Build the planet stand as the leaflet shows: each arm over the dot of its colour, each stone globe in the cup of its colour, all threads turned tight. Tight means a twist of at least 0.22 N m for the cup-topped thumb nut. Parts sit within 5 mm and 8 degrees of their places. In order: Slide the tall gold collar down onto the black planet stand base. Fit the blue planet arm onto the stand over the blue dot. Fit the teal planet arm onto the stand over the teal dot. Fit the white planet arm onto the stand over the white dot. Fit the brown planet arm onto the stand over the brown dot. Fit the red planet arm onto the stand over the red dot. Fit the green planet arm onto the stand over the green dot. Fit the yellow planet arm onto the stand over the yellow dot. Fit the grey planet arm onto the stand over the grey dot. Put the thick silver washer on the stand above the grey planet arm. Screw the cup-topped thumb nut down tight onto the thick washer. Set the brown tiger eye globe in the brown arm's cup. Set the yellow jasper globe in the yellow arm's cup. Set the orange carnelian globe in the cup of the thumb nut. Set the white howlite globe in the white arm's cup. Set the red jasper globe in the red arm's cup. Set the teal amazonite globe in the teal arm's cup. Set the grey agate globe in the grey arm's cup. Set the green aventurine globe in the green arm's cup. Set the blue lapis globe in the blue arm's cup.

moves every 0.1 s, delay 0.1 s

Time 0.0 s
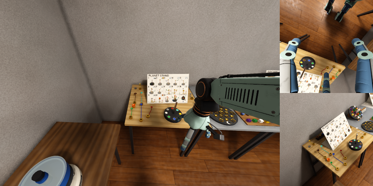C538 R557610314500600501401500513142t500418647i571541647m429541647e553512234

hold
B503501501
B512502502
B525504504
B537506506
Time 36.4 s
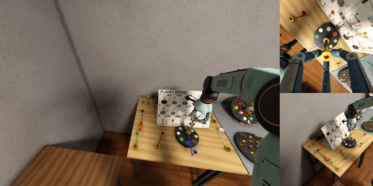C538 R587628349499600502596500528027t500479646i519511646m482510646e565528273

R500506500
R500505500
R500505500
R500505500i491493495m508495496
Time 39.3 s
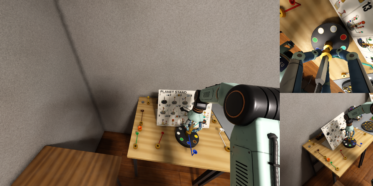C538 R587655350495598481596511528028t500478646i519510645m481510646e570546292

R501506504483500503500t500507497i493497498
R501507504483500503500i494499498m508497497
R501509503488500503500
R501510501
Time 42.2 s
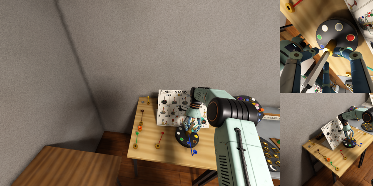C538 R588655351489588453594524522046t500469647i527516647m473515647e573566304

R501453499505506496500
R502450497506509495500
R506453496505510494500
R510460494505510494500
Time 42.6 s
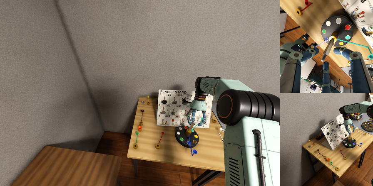C538 R588635350491592462598516514046t500469647i527516647m473515647e572552296

R517473492505510495500
R525488489505510496500
R535506485505511495500
R544521483507514494500
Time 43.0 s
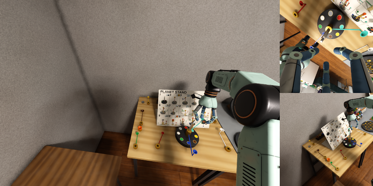C538 R597626346492595470600508500046t500469647i527516647m473515647e573542288

R548530481509517493500
R548534481509518493500
R547536482509518494500
R546538483509518495500
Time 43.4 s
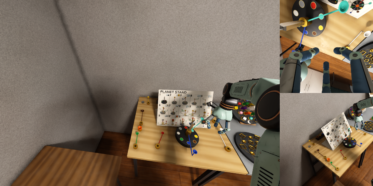C538 R618639338495599484597500475046t500469647i527516647m473515647e580540282

R546539482509518495500
R546539482509517496500
R543537484507515497500
R538535486504513498500
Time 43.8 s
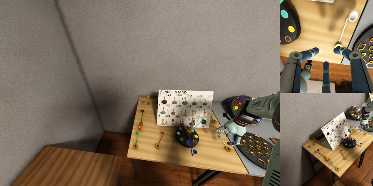C538 R639656331498600497586500450046t500469647i527516647m473515647e591543279

R530528489502509498500
R520519493501505499500
R510510497
R504504499
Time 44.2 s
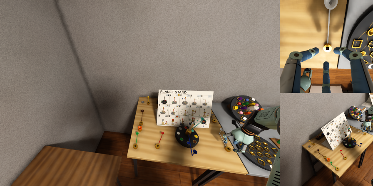C538 R650667327500600500580501440046t500469647i527516647m473515647e600550280

R500501500
hold
hold
R500500500
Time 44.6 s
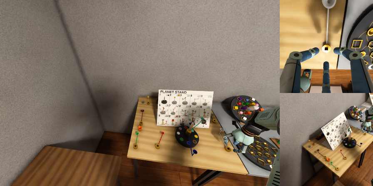C538 R650667327500600500580500440046t500469647i527516647m473515647e601551280

R500502500
R500511499
R500519499
R500523499
R500522500
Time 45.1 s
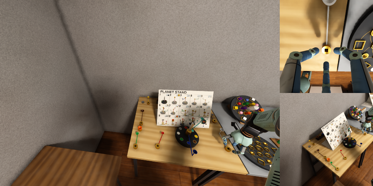C538 R651672326500600500580500440046t500469647i527516647m473515647e602553281

R500516500
R500510500
hold
hold
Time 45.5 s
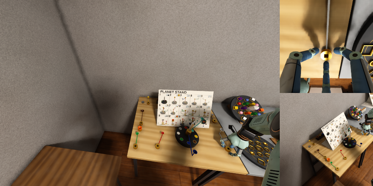C538 R651679326500600500580500440046t500469647i527516647m473515647e604558283

Rt500502500i498499500m502500500
Rt500513500i489494500m511494500
hold
Rt500503499i497498499m503498499
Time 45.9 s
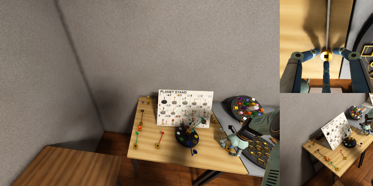C538 R651679326500600500580500440035t500476647i522513647m477513647e604558283

Rt500504498i494496497m506497497
Rt500508496i489494494m511494494
Rt500510496i487493494m513493494
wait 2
R500484500
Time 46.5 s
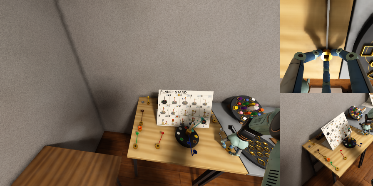C538 R651679326500600500580500440027t500479646i519511646m481511646e604558283

R498466501500499500500
R490450502500490500500
R482441504499480500500
R473440508499473500500
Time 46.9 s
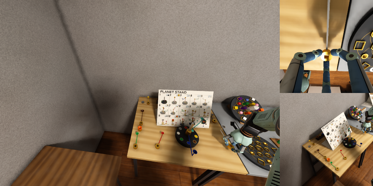C538 R649667327500600500584500445027t500479646i519511646m481511646e600550280

R465444510500468501500
R460449512500465501500
R455452515500463501500
R451456518500462501500
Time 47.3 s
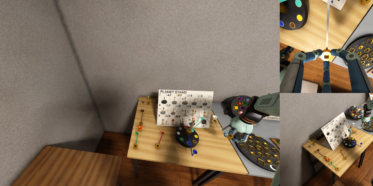C538 R635642331500600500599500487027t500479646i519511646m481511646e586536273

R448462520500462501500
R445471523499463500500
R443480525500465500500
R444493525500469501500
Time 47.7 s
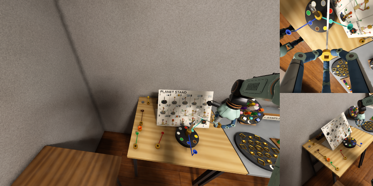C538 R612626339501600500590499543027t500479646i519511646m481511646e573528270

R449504522500474501500
R461510517500482501500
R475510511500489501500
R488506505
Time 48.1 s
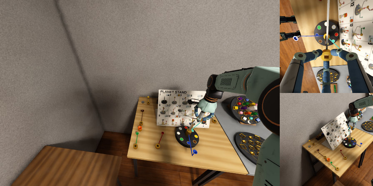C538 R591626349501600500568499574027t500479646i519511646m481511646e566529273

hold
hold
hold
R500500499500500501500
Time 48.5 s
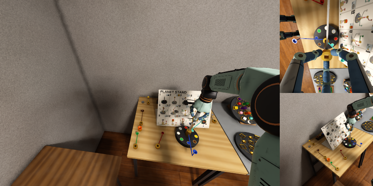C538 R588627350500600500564500577027t500479646i519511646m481511646e565529274

R499501498501500502500
R499503497
R499504498
R500505500
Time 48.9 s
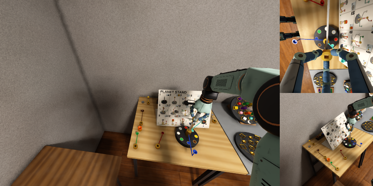C538 R587628349499600501564500577027t500479646i519511646m481511646e565529274

R500506500
R500506500
R500505500
R500505500
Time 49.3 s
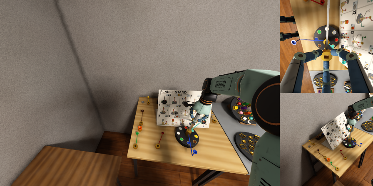C538 R587631349499600501564500577027t500479646i519511646m481511646e566529275

R500505500
R500505500
R500505500
R499506500
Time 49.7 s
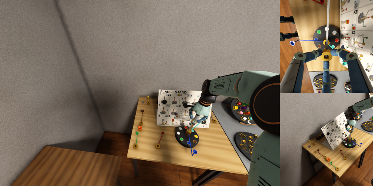C538 R587633349499600501564500577027t500479646i519511646m481511646e566530275

R499506500
R500505500
R500505500
R500506500m511492495
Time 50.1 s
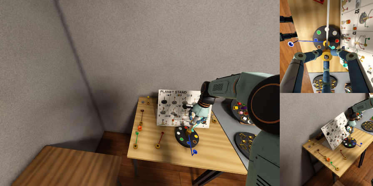C538 R587635349499600501564500577027t500479646i519511646m481511646e566531276

R500504500
hold
R500500500
hold
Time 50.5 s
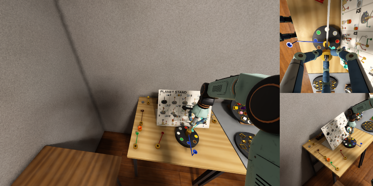C538 R587637349499600501564500577027t500479646i518511646m481510646e566531277

hold
R500514500500498500500
R500529500500497500500
R500535501
R500533500
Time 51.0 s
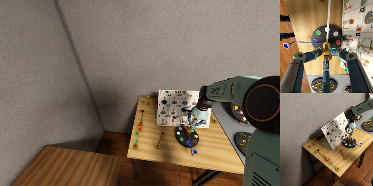C538 R587644350499600501563500578027t500479646i518511646m481510646e567534280

R500525500t500509496m512494495
R500516500
R500509500
R500506500
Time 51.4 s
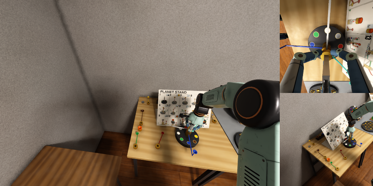C538 R587655350499600501562500578027t500479646i518511646m481510646e568538284

hold
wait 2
Rt500505498i495497498m506497498
Rt500499500i499500500m500499500
Rt500498500i502501500m498501500
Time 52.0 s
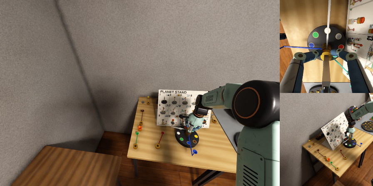C538 R587656350499600501562500578027t500479646i518511646m481510646e568539285

Rt500496500i503502500m497502500
Rt500492500i507504500m494504500
Rm494504500
R500501500i505503500m496503500
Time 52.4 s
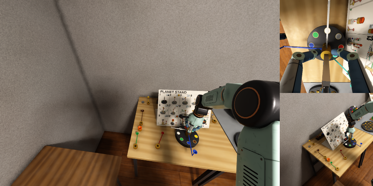C538 R587656350499600501562500578035t500474646i521513646m477512646e568539285

hold
R500493500
R500478500i501500500
R500463500500499500500
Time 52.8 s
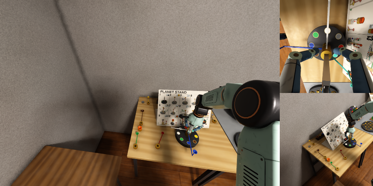C538 R587655350499600501562500578045t500469646i526515646m473515647e568538284

R500451501500496500500
R498447502500493500500
R496449504499491500500
R490460507499490500500
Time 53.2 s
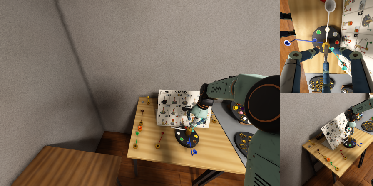C538 R587636350499600501558500582046t500469646i527515646m473515647e566531277

R481478509499491500500
R468498513500490500500
R455514517500486501500
R446524519500482501500
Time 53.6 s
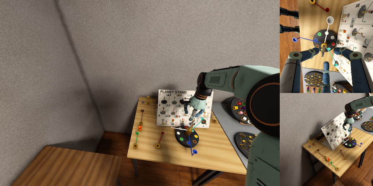C538 R578625354499600500545500589046t500469646i527515646m473515647e562529275

R443529518500481500500
R442530518500480500500
R441531518500480500500
R442531518501480501500
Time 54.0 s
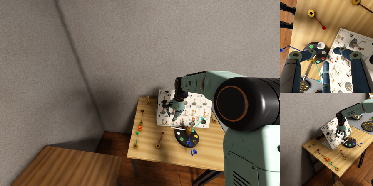C538 R554637362499600499518501598046t500469646i527515646m473515647e554536285

R442531518501480501500
R444531518501482500500
R443532518501483500500
R445532518501484500500
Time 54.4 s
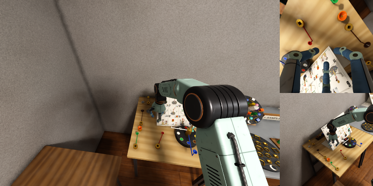C538 R529650370500600499489501599046t500469646i527515646m473515647e542548295

R450532518501487500500
R460528516501491501500
R472522512
R484513507
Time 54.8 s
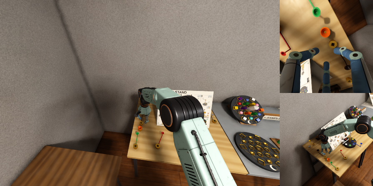C538 R507664378500600500469501595046t500469646i527515646m473515647e530564303

R494505503
R499500501500500500500
hold
hold
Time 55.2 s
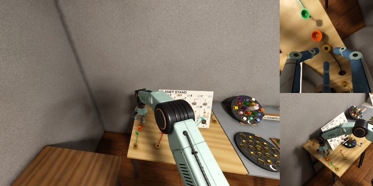C538 R503667380500600500469500595046t500469646i527515646m473515647e528569305

R500510500
R500520500
R501524500
R501522500
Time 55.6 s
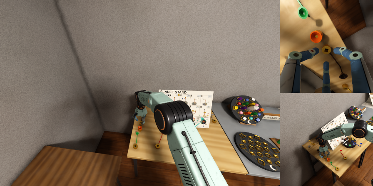C538 R503672380500600500469500595046t500469646i527515646m473515647e527572306

R500517500
R500510500
R500505500
hold
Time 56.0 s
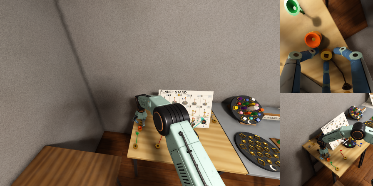C538 R503679380500600500469500595046t500469646i527515646m473515647e527576307

hold
Rt500505500i495497500m505497500
Rt500511500i490494500m510494500
Rt500511500m510494500
Rt500501499i498499499m503499499
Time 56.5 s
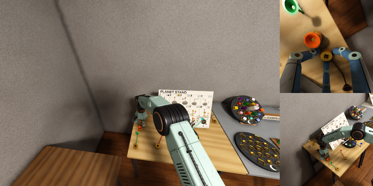C538 R503679380500600500469500595037t500474646i523513646m477513647e527576307

Rt500503498i495497497m505497497
Rt500507497i491494495m509495495
Rt500509497i490494495m510494495
Ri490495496
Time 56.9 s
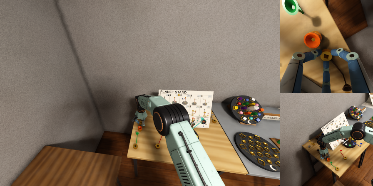C538 R503679380500600500469500595028t500478646i519511645m482510645e527576307

Ri490494496
hold
Rm510495496
R500497500501501500500t500508497
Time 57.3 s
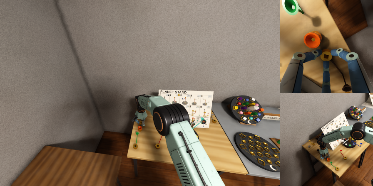C538 R503679380500600500469500595027t500478646i519511646m482510645e527576307

R500485500501504500500
R501469498500509500500
R504453494500519500500
R509442490500529500500
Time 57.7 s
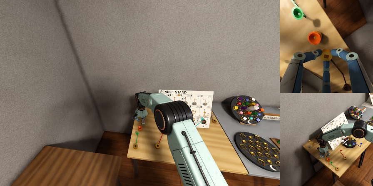C538 R503670379500600500479500598027t500478646i519511646m482510646e528571305

R516439484500535500500
R523443479500538499500
R531450476500539499500
R538457474501540499500
